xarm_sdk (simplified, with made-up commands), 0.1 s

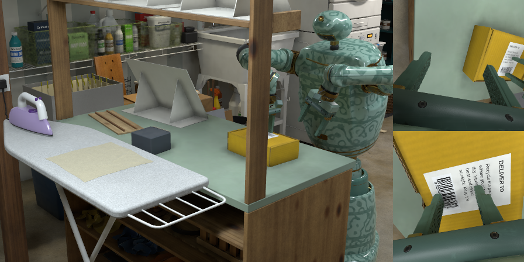R 536 23 913, 1 -1 -100, 100 0 1, 47. L 563 270 1002, 17 -38 -91, 1 -92 38, 78. Base. Camera 2064 1554 1614, -58 -75 -31, -79 61 0
right.set_servo_cartesian([535.8, 23.1, 912.9, 179.4, 0.6, 90.2])
right.set_gripper_position(360)
left.set_servo_cartesian([563.3, 270.0, 1002.1, 157.2, -8.7, 4.0])
left.set_gripper_position(604)
base.move(0.0, 0.0, 0.0)

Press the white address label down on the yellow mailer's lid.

right.set_servo_cartesian([534.8, 23.4, 904.6, 179.5, 0.6, 90.2])
left.set_servo_cartesian([563.6, 270.0, 1001.7, 157.3, -8.7, 4.1])
base.move(0.1, 0.2, 0.0)
